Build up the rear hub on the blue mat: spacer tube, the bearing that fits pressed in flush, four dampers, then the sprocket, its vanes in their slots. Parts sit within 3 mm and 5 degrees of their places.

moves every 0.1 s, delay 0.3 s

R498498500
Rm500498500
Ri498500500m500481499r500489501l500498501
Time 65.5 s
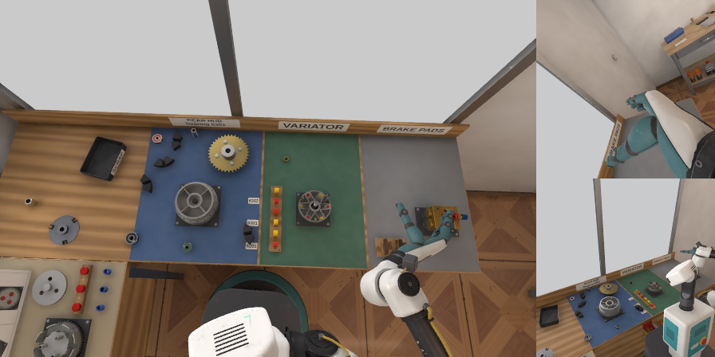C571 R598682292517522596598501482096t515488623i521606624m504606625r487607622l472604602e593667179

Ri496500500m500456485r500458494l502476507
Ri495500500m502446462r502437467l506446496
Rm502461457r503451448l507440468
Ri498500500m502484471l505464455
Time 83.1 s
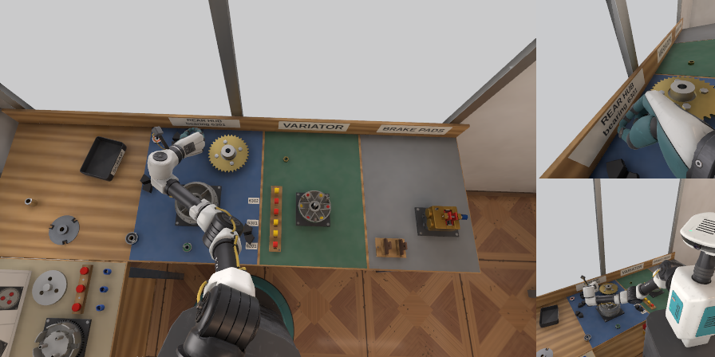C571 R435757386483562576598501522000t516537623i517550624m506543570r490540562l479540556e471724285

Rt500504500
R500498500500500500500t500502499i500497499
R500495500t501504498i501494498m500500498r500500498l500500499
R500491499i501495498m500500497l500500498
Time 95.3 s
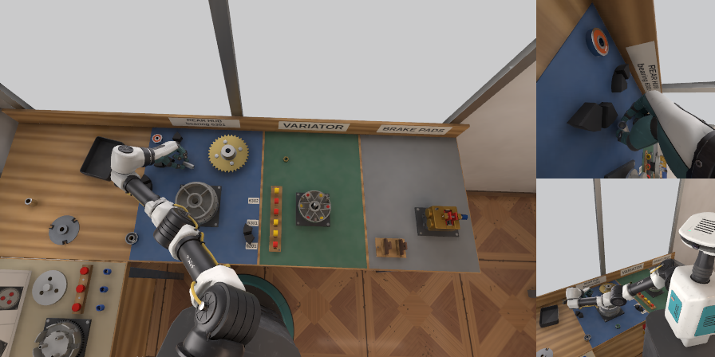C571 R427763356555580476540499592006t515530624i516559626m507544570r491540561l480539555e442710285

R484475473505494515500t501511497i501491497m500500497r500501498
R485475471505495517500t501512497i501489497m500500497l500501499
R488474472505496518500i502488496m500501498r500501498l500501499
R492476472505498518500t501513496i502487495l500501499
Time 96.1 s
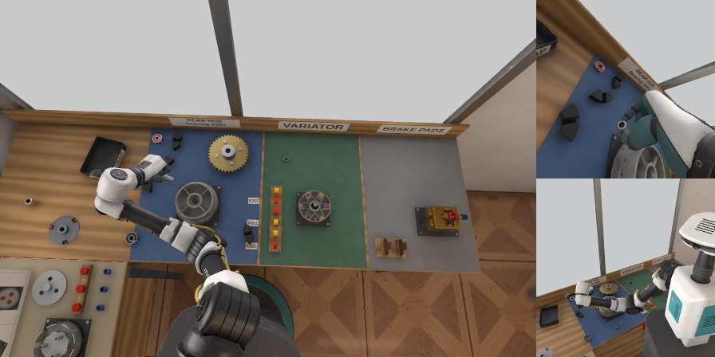C571 R415747338521598494528500596006t515531624i516559626m507545563r490541557l479541552e459728274

R512483480506505518500
R515485482506506517500
R518487484506506517500
R521488485506507516500
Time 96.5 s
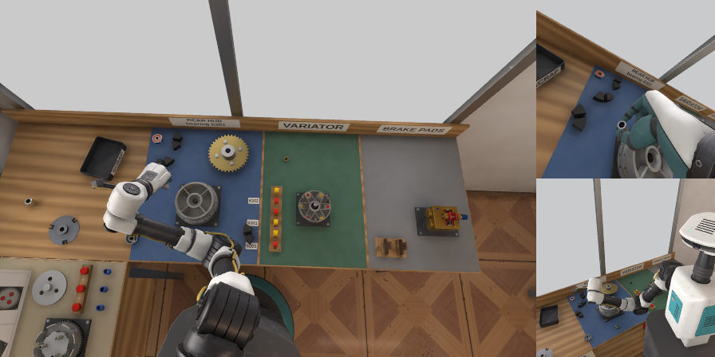C571 R415738328491600503531500595006t515531624i516559625m507545563r490542556l478542551e470733270

R524490486506509516500
R526492487507510515500
R527494488507510515500t501510497i502490497r500501499
R528498489507511514500t501506499i501494499r500501500
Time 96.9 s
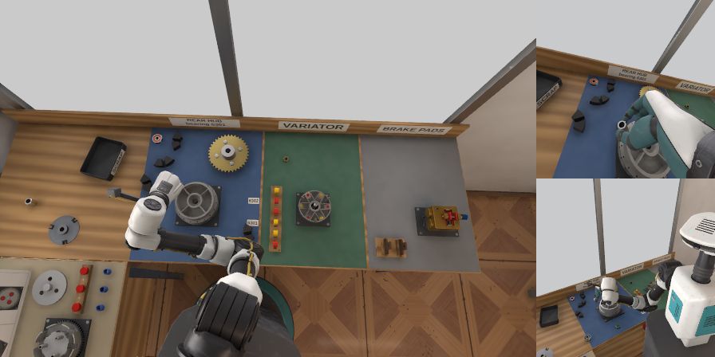C571 R423733323468594514540499592006t515531624i516559625m507545563r490542556l478542551e486735268

R530502491508512513500i501495499m500499501r500500501l500499501
R529509492508511511500m500499502r500499502
R524517494507509509500l501499501
R516522496504507506500i501493498m500500502l501500501
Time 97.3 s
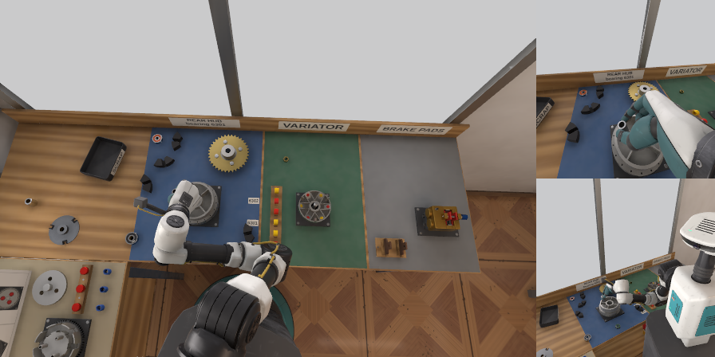C571 R434731319453583530554500584007t515531624i516560626m507545563r490543556l478542551e507733265

R507519498
R500514499501501500500
R498508499
R498503499500500500500
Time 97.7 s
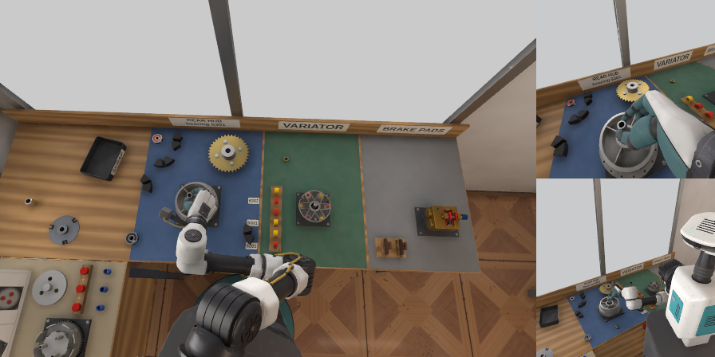C571 R443738317448574542563500577007t516531625i516560626m507544565r490542558l478541553e523728257

hold
hold
hold
hold
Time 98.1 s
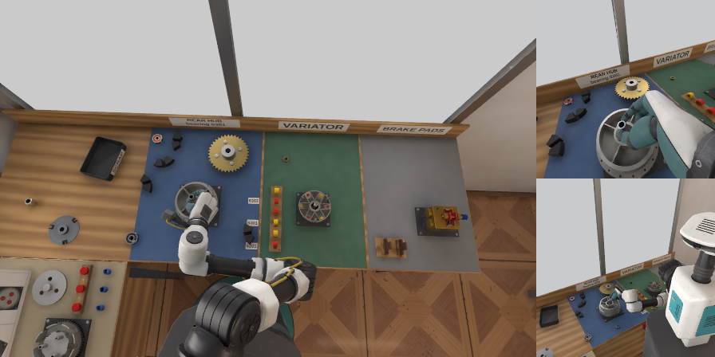C571 R443742317448574543564500577007t516530625i516560626m507544566r490542558l478541553e524729253

hold
R496499499
hold
hold
hold
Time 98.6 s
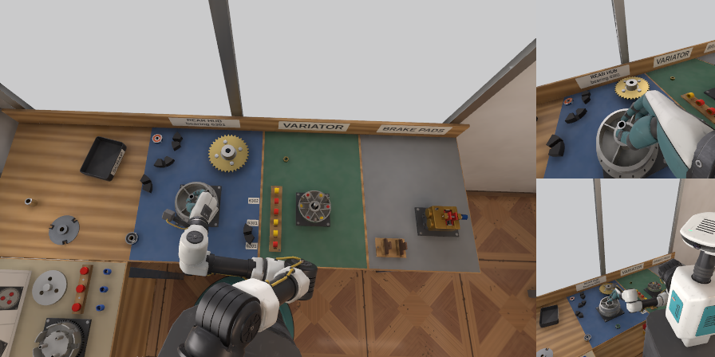C571 R443742317448574543564500577007t516530625i516560626m507544566r490542558l478541553e525729253

R498500499499500498500
R497501499498500497500
R496501500
R497501500499500499500
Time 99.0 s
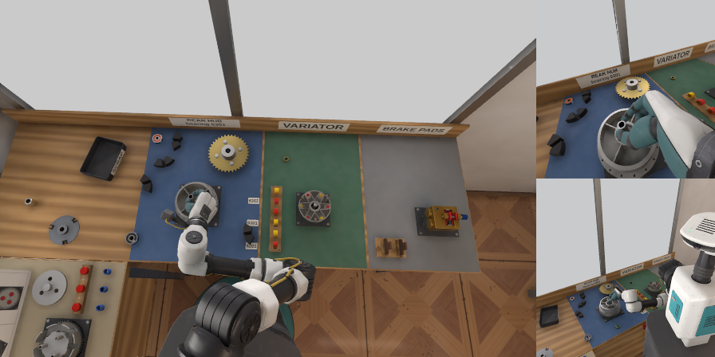C571 R443742317448574543564500577007t516530625i516560626m507544566r490542558l478541553e524729253

R497501500
R497501500500500500500
R499503499503500503500
R502505497504500505500t501507498
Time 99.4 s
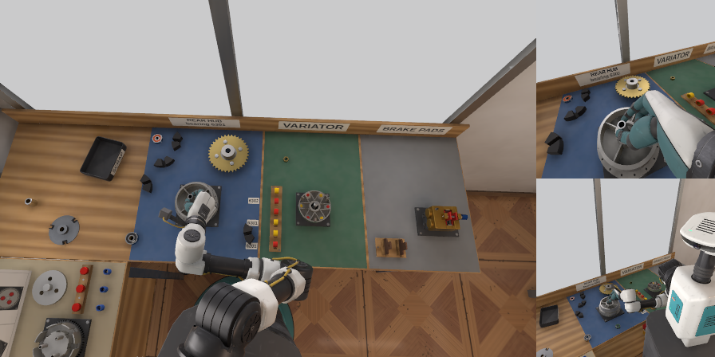C571 R442743318450576541564500577007t516530625i516560626m507544566r490542558l478541553e522730253

R502505497503500504500t501509497i501491497m500500499
R500502498t500510497i501490497m500500498r500501499l500500499
Rt500511497i502489496r500501498
Rt500512497i502488496l500501499
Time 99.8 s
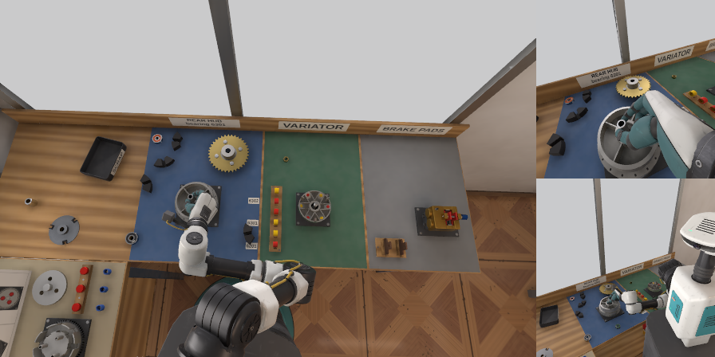C571 R443744317447572544564500577006t517531624i516560626m507544566r490542558l478541553e524730251

R498500499501500501500i502487495m500501499l500501499
R499501498503500503500t500513496
R501502497505500506500
R501503497504500506500
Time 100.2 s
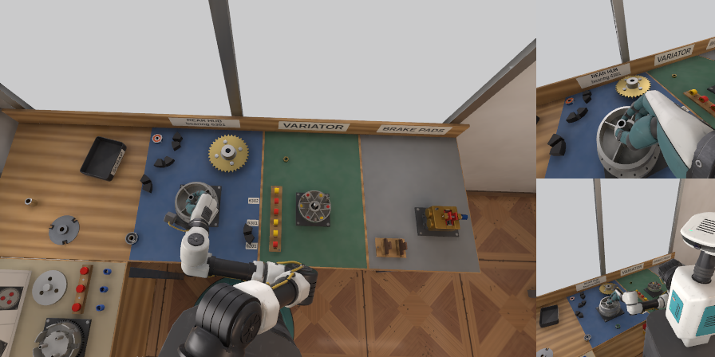C571 R443744317446572544564500577006t517531624i516559626m507544564r490543556l478542552e525729250

R500504498503500504500
R499505499
R499506499
R498505499
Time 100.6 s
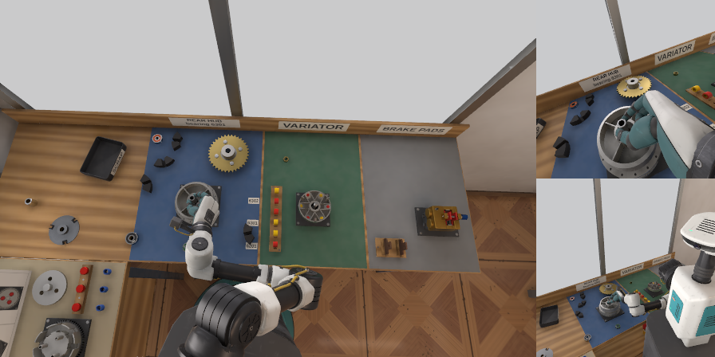C571 R443744317441565548564500577006t517532624i516560625m507545563r490543556l478542551e528728247

Rt499511497
hold
hold
R498500499
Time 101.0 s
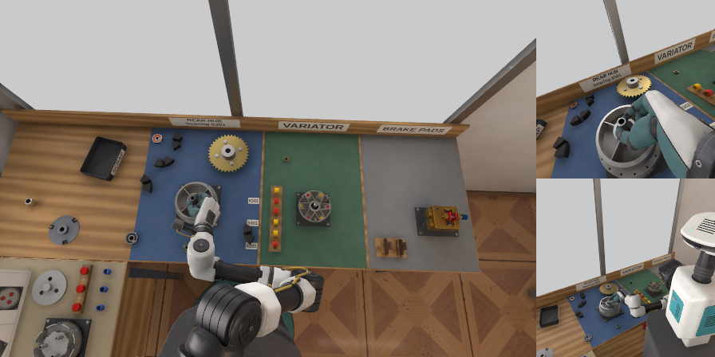C571 R443745317441564549564500577006t518532624i516560625m507545563r490543556l478542551e529728246

R498498499
R499498499
R501499498
Rt498510497i501488496
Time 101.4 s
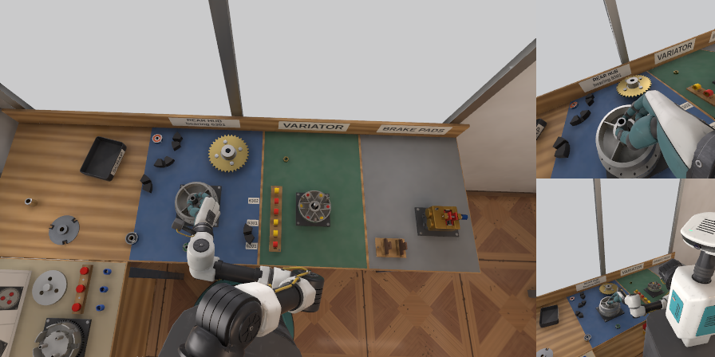C571 R443745317441564549564500577006t517532624i516560625m507545563r490543556l478542551e528728246

R500500498t498506498i501492498
R500501498t498504499i501494499m499499501r500500501
R500501498499500499500t500505499l501499501
R498500499497500496500m500499502r500499502
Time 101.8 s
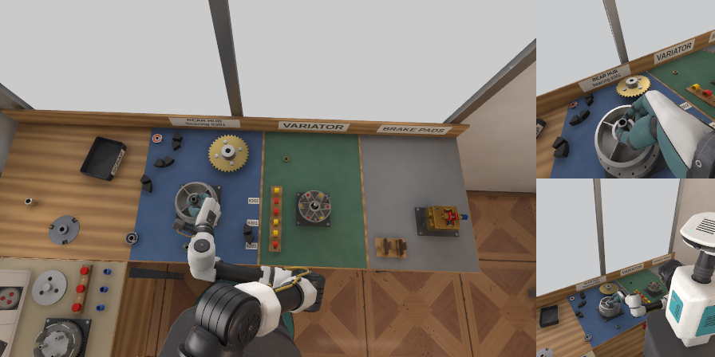C571 R444745316441564549564500577006t516531624i516560625m507545563r490543556l478542551e529727246

R495499501494500493500t501506499l501499502
R495499502493500491500
R495499502494500492500
R497499501496500495500
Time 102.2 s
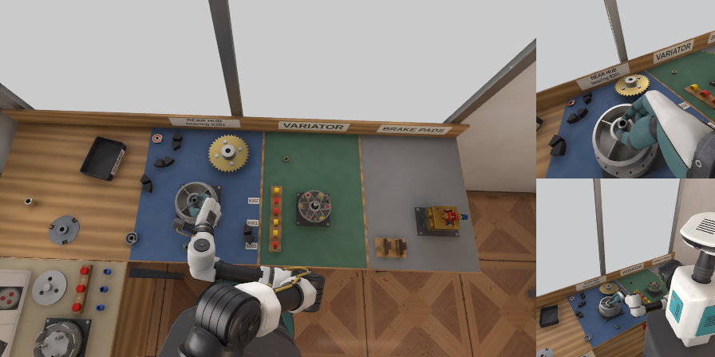C571 R444746316443568547564500577007t514530624i516560626m506544565r490542558l478541552e529727246

R498499499
hold
hold
R498498499t501504499i501495498m500500501
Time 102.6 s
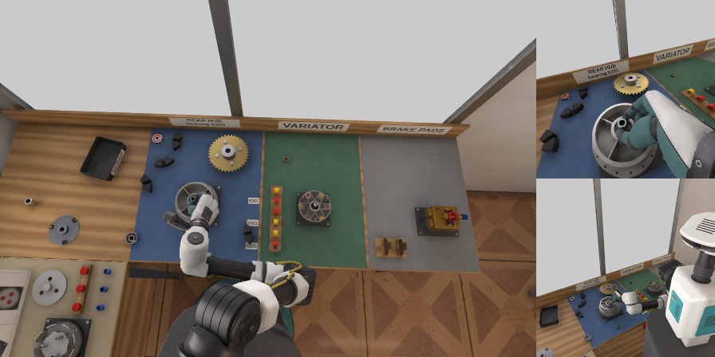C571 R444747317450576541563500577006t515531624i516560626m507544565r490542558l479541553e524730250

R498497499t500501500i500498500m500500501
R499496499t500499500i500501500m500500499
R498495501t500497500i500503500m500500499
R492492508500502500500t500495500i499505500
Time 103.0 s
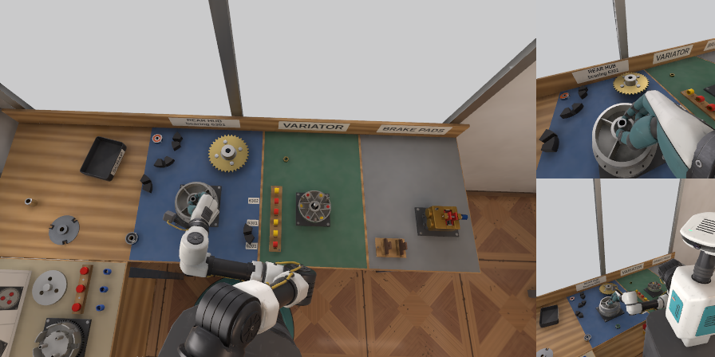C571 R444747317450576541564500577006t515531624i516561626m507544565r490542558l479541553e524730250

R484490517500504499500t500499500i499503500m500500502r500500502l500500502
R475493528500506499500t500490500i499511499r500500503l500500503
R468497536499508499500t500486500i500515499m500498504r500500504l500500503
R466499539499509499500t500488500m500498505
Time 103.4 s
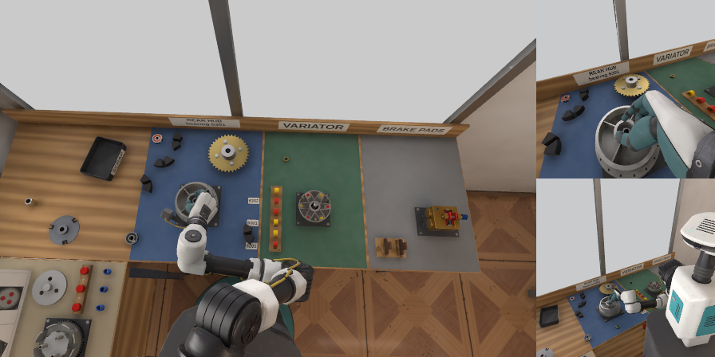C571 R442744319450576542565500576013t515527625i515565626m507544565r490542559l479541553e522730252

R466500539499509499500m499500506r500500502l500500502
R467503539499509499500r500500502
R467504538499509499500m500501503
R468506538500509499500l500499501
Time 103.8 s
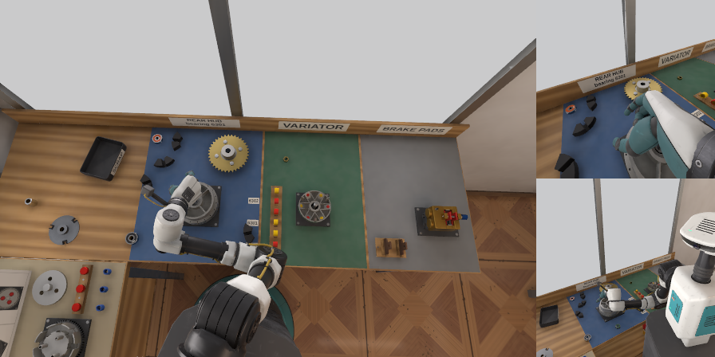C571 R432743332455577546572500569030t515515625i515579625m507542569r490542563l478541557e503734263

R467507539500508499500r500499501
R468510538499508499500
R469511537499508499500r500499501l501500501
R473513532499507500500
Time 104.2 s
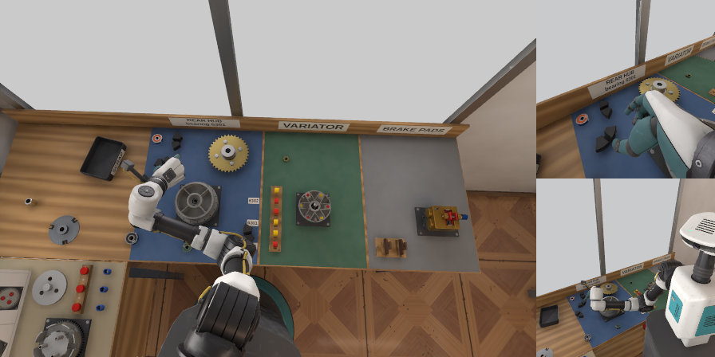C571 R418746349463578550580500559033t515513625i515580625m506543574r490542564l478540558e480734270

R478515526500506500500l501500501
R485516518500504500500
R492514510500502500500
R497509503
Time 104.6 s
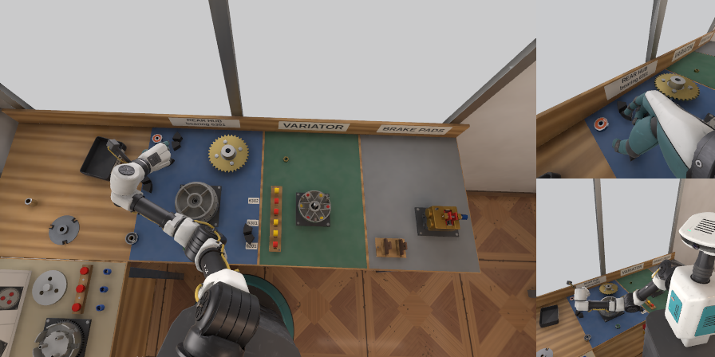C571 R405752367470580552587500549033t515513625i515580625m507543574r490540566l479540559e459727276

hold
hold
hold
hold
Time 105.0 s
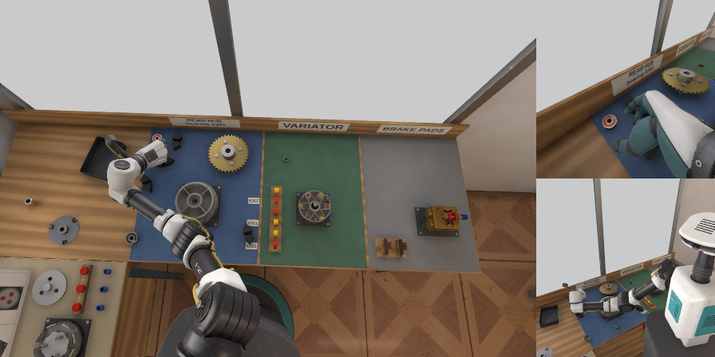C571 R401758371472580553589500546033t515513625i515580625m507543574r490540566l479539560e450721278

hold
R502497499
R503497499
hold
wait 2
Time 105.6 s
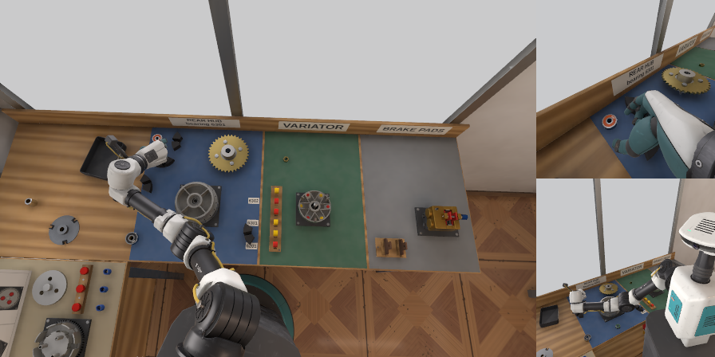C571 R401757371472580553588500547033t515513625i515580625m507543574r490540566l479539560e450722278

R499503510
R497507520
R497509522
R498509518t500505500i500495500
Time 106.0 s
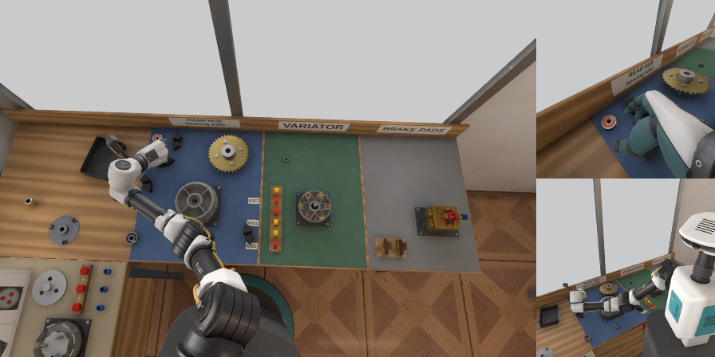C571 R402758371472580553588500547033t515513625i515580625m507543574r490540566l479539560e451722278

R499508511501501500500
R500506506t500505500i500495500
R500504501500500500500t500504500i500495500
R501502500t500504500i500495500
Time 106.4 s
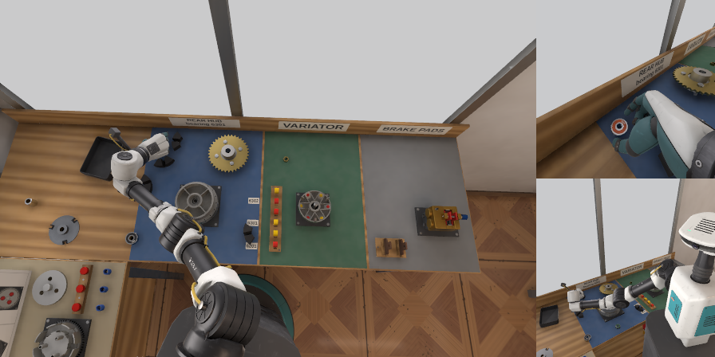C571 R400762380472580553589500546032t515514625i515579625m507543574r490540566l479539560e444715282

Rt500504500i500495500
Rt500505500i500495500
Rt500500499i500495500
R501498498t500506499i500494499m500500499l500500499
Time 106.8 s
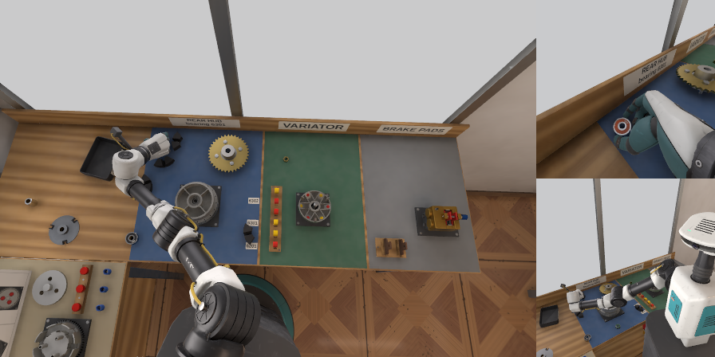C571 R400765382473580553589500546022t515520625i515572625m507543574r490540566l479539560e441711284

Rt501513497i502489497m500500497r500500497l500500497
Rt501519495i502484495
Rt501518496m500500497r500500497l501500497
Rt501518496i502483496m500500497r500500497
